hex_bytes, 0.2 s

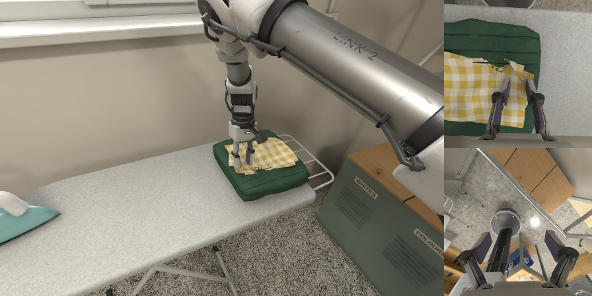R 896 131 399, 0 100 0, 94 0 -35, 96. L 88 507 541, 9 98 -20, -91 0 -42, 30. Camera 1461, 3 64 76, 100 -4 0

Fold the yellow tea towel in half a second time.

7FF8018008008008010007FF7FC838800800801AFA
